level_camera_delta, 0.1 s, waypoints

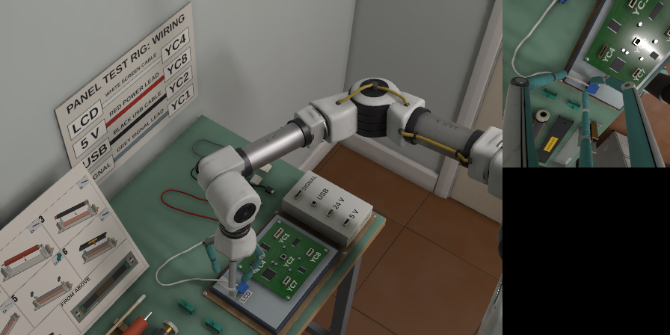R -27 1380 809, 0 100 0, 80 0 -60, 45, tips 0 -51 199, 16 7 201, -17 8 201. Base. Camera 1437, 0 78 63, 100 0 0

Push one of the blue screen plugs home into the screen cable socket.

R500513500500500500485t500499500i494498498m508498498 B500499500
